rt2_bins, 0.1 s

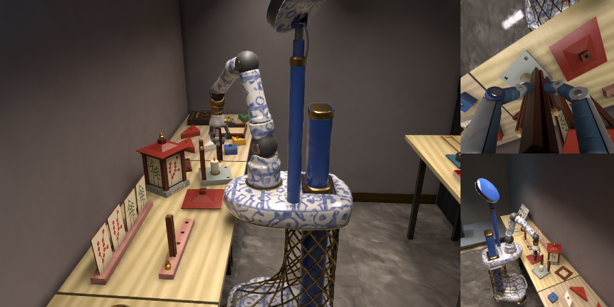R 295 -287 237, 0 1 -100, 86 51 1, 22, tips 0 -18 145, 17 10 145, -17 10 146. Base. Camera 6 1474 920, 12 -91 -39, -99 -12 -3

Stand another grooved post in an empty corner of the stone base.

0 127 109 128 128 129 119 242 128 128 128 128 128 128 128 128 128 128 128 128
